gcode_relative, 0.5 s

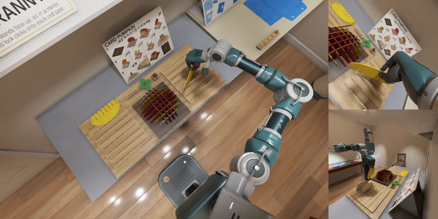R 527 -389 256, -5 -2 -100, 94 34 -6, 0, tips 15 38 125, 17 51 126, 6 44 67, -10 41 60, -22 41 54. Base. Camera 272 34 1082, 20 -19 -96, -65 -76 1

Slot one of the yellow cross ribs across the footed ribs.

G91 G1 X-3.4 Y89.1 Z17.4 A1.1 B-2.1 C20.5 S0.0
